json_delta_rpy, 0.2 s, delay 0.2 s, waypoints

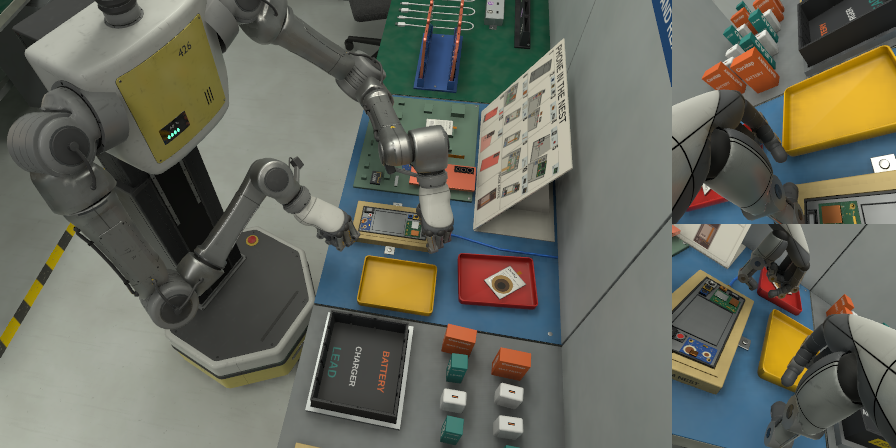R 441 42 875, 11 2 -99, 98 15 11, 9, tips 17 33 122, 18 69 123, 7 47 80, -11 43 71. L 614 157 856, 1 1 -100, -67 74 0, 13, tips 16 -28 122, 18 -69 124, 7 -47 80, -11 -43 71. Base. Camera 821 -462 1860, -34 45 -82, 84 53 -6

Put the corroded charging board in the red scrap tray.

{"right": {"position": {"x": -0.1, "y": 0.4, "z": -0.4}, "rotation": {"roll": -0.1, "pitch": -0.4, "yaw": 0.1}, "thumb": {"thumb_x": -0.3, "thumb_y": -0.2, "thumb_z": 0.1}, "index": {"index_x": -0.1, "index_y": 0.1, "index_z": 0.0}, "middle": {"middle_x": -0.1, "middle_y": 0.4, "middle_z": -0.1}, "ring": {"ring_x": 0.0, "ring_y": 0.1, "ring_z": -0.2}}, "left": {"position": {"x": -100.9, "y": -7.5, "z": -1.5}, "rotation": {"roll": -0.5, "pitch": 0.6, "yaw": -9.8}, "grip": 0.06, "thumb": {"thumb_x": 0.9, "thumb_y": -5.7, "thumb_z": 0.0}, "index": {"index_x": 0.3, "index_y": 4.7, "index_z": -0.8}, "middle": {"middle_x": 0.0, "middle_y": 0.0, "middle_z": 0.2}, "ring": {"ring_x": 0.0, "ring_y": -0.3, "ring_z": -0.1}}, "base": {"forward": 0.2, "left": 0.0, "turn_left": 0.0}}
